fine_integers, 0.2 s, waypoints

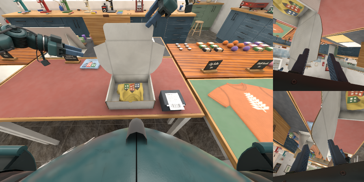R 615 -54 406, 37 59 -72, -89 0 -46, 43. L 582 302 273, 45 -74 -50, 86 51 1, 43. Base. Head 0 49. Camera 107 0 502, 66 0 -75, 0 -100 0
61491,-5392,40641,-18037,15415,1413,4294,58233,30206,27303,10670,18684,-6076,4263,0,0,0,-1,8512

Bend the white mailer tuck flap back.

62391,-5291,39142,-18036,15421,1409,4294,58236,30209,27308,10670,18682,-6076,4263,-11,-12,1,4,8507
